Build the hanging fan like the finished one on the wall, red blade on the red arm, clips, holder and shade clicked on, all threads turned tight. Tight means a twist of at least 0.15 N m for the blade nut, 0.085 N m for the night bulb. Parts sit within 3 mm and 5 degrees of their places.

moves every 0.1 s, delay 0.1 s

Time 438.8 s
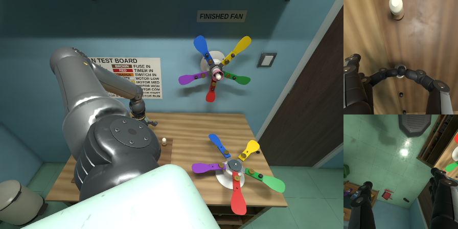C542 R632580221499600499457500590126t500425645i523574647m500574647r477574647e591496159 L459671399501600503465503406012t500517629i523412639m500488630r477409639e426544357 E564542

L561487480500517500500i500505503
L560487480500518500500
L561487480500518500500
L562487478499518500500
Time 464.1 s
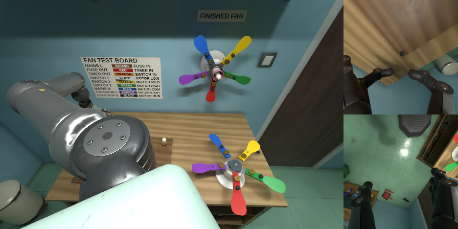C542 R632579221499600499457500590126t500425645i523574647m500574647r477574647e591496159 L384656411492599513426503432029t500524628i523398629m500477630r477397629e404556335 E564542

L499479498
L499488498
hold
L500499499
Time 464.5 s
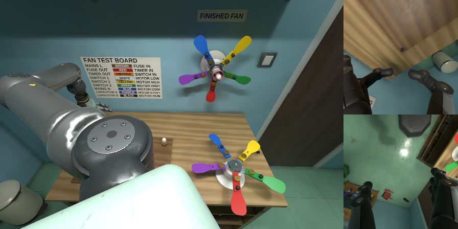C542 R632579221499600499457500590126t500425645i523574647m500574647r477574647e591496159 L384646411492599513426503432029t500524628i523398629m500477630r477397629e403551333 E564542

hold
hold
hold
hold
L499499497
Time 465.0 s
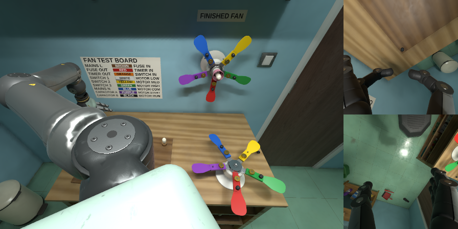C542 R632579221499600499457500590126t500425645i523574647m500574647r477574647e591496159 L384646411492599513426503432029t500524628i523398629m500477630r477397629e403551333 E564542

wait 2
L500499499
hold
B496502500
B486508500
